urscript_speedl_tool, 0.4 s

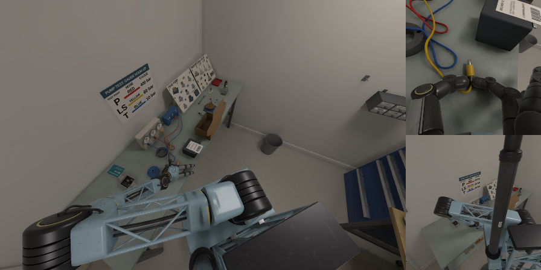R -192 979 436, 21 69 69, 97 -9 -21, 5, tips 0 -21 157, 30 124 158, 0 7 160, -30 121 160. Base. Camera 988, 0 80 60, 100 0 0

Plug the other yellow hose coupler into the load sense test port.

speedl(in_tool([0.000, 0.000, 0.000, 0.00, 0.00, 0.00]), a=5)
rq_move(255)
set_thumb([0.000, 0.003, -0.002])
set_index([0.000, -0.017, 0.014])
set_middle([0.000, -0.006, -0.002])
set_ring([0.000, -0.009, 0.007])
set_base([0.000, 0.000, 0.000])
